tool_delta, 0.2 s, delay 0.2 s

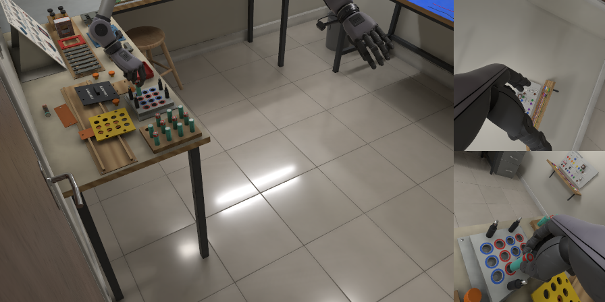R -362 879 1321, 0 100 0, 90 0 -43, 10, tips 15 36 124, 22 61 125, 5 60 125, -12 43 55, -28 40 50. L 403 640 1053, 53 78 -34, 3 39 92, 96, tips 15 12 123, 26 -105 124, 5 -106 125, -16 -106 122, -40 -102 103. Base. Camera 1778, -1 69 73, 100 2 0

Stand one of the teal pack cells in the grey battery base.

R499500521500500500490t502518493i499491497m500490496r500500500l500500500 L500500500 B500500500
